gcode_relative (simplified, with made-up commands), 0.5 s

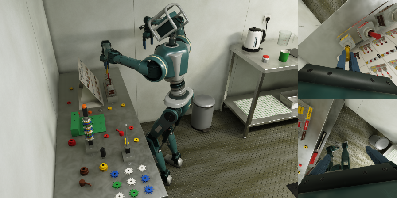R 345 -233 353, 0 0 -100, 0 -100 0, 110. L 596 37 201, 6 1 -100, 4 100 1, 12. Base. Camera -648 1525 1157, 41 -72 -56, -87 -49 0

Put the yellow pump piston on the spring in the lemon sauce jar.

T2 G91 G1 X-0.2 Y0.7 Z-2.6 A-0.5 B0.1 C0.0 S0.0
